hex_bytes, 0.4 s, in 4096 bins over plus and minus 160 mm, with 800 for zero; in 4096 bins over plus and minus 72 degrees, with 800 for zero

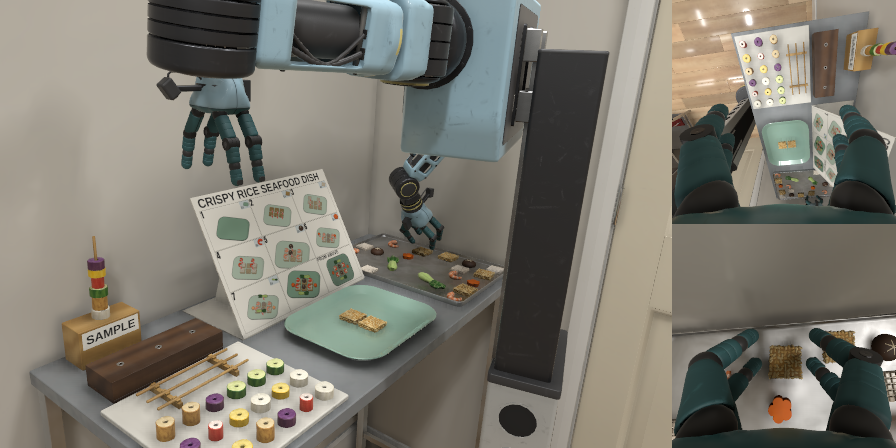R 278 512 1518, 39 83 41, 73 0 -69, 52, tips 19 -34 131, 19 34 131, -19 34 131, -19 -34 131. L -161 170 797, 0 100 0, -70 0 71, 112, tips 19 66 131, 19 -66 131, -19 -66 131, -19 66 131. Base. Camera 560, 1 30 95, 100 -4 0

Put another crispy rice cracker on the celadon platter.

7A280F8A17F780080B880800800800800800800800800800800800800800800800800800800000800800800800800800800800800800800800800800800
